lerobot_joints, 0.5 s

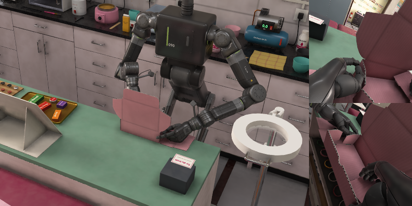R joints 18 16 -27 121 25 -87 1, 404 -71 854, 2 1 -100, 79 61 3, 68, tips 17 7 124, 21 91 125, 4 90 126, -12 94 121, -28 92 108. L joints 16 44 -42 100 69 -13 44, 463 106 825, 11 -89 -44, -99 -11 -2, 0, tips 33 -78 94, 29 -108 122, 6 -41 64, -4 -38 59, -28 -36 55. Torso joints 306. Camera 1910 684 2005, -77 -34 -54, -43 90 5
{"right_j1.pos": 17.5, "right_j2.pos": 16.1, "right_j3.pos": -26.7, "right_j4.pos": 120.8, "right_j5.pos": 25.3, "right_j6.pos": -86.8, "right_j7.pos": 0.9, "right_grip.pos": 71, "right_thumb_x.pos": 16.6, "right_thumb_y.pos": 6.9, "right_thumb_z.pos": 124.4, "right_index_x.pos": 20.7, "right_index_y.pos": 90.5, "right_index_z.pos": 125.1, "right_middle_x.pos": 4.3, "right_middle_y.pos": 89.8, "right_middle_z.pos": 125.6, "right_ring_x.pos": -12.2, "right_ring_y.pos": 94.0, "right_ring_z.pos": 121.5, "right_little_x.pos": -27.5, "right_little_y.pos": 92.0, "right_little_z.pos": 108.2, "left_j1.pos": 16.3, "left_j2.pos": 44.4, "left_j3.pos": -42.5, "left_j4.pos": 100.1, "left_j5.pos": 69.2, "left_j6.pos": -12.9, "left_j7.pos": 44.5, "left_grip.pos": 0, "left_thumb_x.pos": 32.9, "left_thumb_y.pos": -78.1, "left_thumb_z.pos": 94.5, "left_index_x.pos": 29.3, "left_index_y.pos": -107.6, "left_index_z.pos": 122.2, "left_middle_x.pos": 6.5, "left_middle_y.pos": -40.7, "left_middle_z.pos": 64.2, "left_ring_x.pos": -3.7, "left_ring_y.pos": -38.2, "left_ring_z.pos": 59.3, "left_little_x.pos": -27.6, "left_little_y.pos": -36.1, "left_little_z.pos": 55.2, "t1.pos": 306.0}

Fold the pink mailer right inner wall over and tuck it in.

{"right_j1.pos": 18.0, "right_j2.pos": 17.6, "right_j3.pos": -26.2, "right_j4.pos": 120.3, "right_j5.pos": 28.9, "right_j6.pos": -87.7, "right_j7.pos": -1.6, "right_grip.pos": 75, "right_thumb_x.pos": 14.9, "right_thumb_y.pos": 3.6, "right_thumb_z.pos": 124.9, "right_index_x.pos": 20.6, "right_index_y.pos": 90.7, "right_index_z.pos": 125.1, "right_middle_x.pos": 4.3, "right_middle_y.pos": 90.8, "right_middle_z.pos": 125.6, "right_ring_x.pos": -12.9, "right_ring_y.pos": 86.8, "right_ring_z.pos": 121.5, "right_little_x.pos": -27.7, "right_little_y.pos": 91.8, "right_little_z.pos": 108.3, "left_j1.pos": 17.8, "left_j2.pos": 45.1, "left_j3.pos": -46.0, "left_j4.pos": 99.3, "left_j5.pos": 74.9, "left_j6.pos": -10.6, "left_j7.pos": 40.9, "left_grip.pos": 0, "left_thumb_x.pos": 32.9, "left_thumb_y.pos": -78.3, "left_thumb_z.pos": 95.1, "left_index_x.pos": 29.3, "left_index_y.pos": -102.0, "left_index_z.pos": 122.8, "left_middle_x.pos": 7.2, "left_middle_y.pos": -40.6, "left_middle_z.pos": 64.2, "left_ring_x.pos": -2.4, "left_ring_y.pos": -38.2, "left_ring_z.pos": 59.0, "left_little_x.pos": -32.5, "left_little_y.pos": -37.4, "left_little_z.pos": 58.2, "t1.pos": 305.5}
